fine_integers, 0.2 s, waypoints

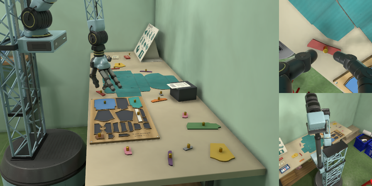R 449 -205 44, 0 0 -100, 79 -61 0, 31, tips 0 -28 176, 30 123 159, 0 26 178, -30 125 157. Base. Camera 649 -1738 582, 2 93 -36, 100 -2 0
44868,-20456,4373,28206,13811,-11,3066,0,-2824,17565,3034,12273,15882,0,2572,17804,-3034,12473,15699,0,0,0

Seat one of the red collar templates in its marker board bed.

44874,-20457,3862,28211,13815,-7,2891,0,-2724,17565,3034,12518,15643,0,2372,17804,-3034,12410,15740,14,0,2
